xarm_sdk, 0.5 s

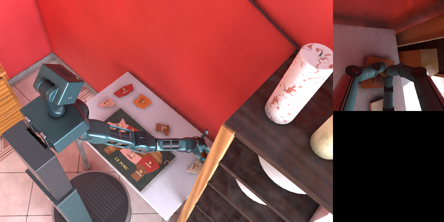R 598 -420 32, 33 -62 -71, -60 -72 35, 7, tips 0 -15 152, 4 2 146, -14 8 151. Base. Camera -202 -645 1736, 42 30 -86, 68 -73 8
arm.set_servo_cartesian([597.6, -419.7, 31.6, 153.6, -37.8, -22.8])
arm.set_gripper_position(42)
arm.move_thumb(0.0, -15.2, 151.7)
arm.move_index(4.3, 2.5, 146.1)
arm.move_middle(-13.7, 7.9, 151.4)
base.move(0.0, 0.0, 0.0)

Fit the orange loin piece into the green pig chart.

arm.set_servo_cartesian([575.1, -386.9, 74.0, 153.2, -37.8, -20.7])
arm.set_gripper_position(0)
arm.move_thumb(0.0, -5.6, 147.1)
arm.move_index(3.7, 1.7, 146.3)
arm.move_middle(-1.9, 0.6, 144.3)
base.move(-0.2, 0.0, 0.0)
